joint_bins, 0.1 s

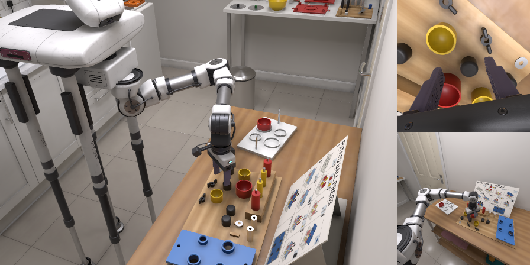R joints -40 100 86 114 79 90 55, 662 -139 79, -1 0 -100, -77 64 1, 57. Torso joints 607. Base. Camera 1005 -1050 967, -34 74 -58, 92 38 -6

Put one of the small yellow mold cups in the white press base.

134 128 130 126 129 127 124 132 128 128 128 128
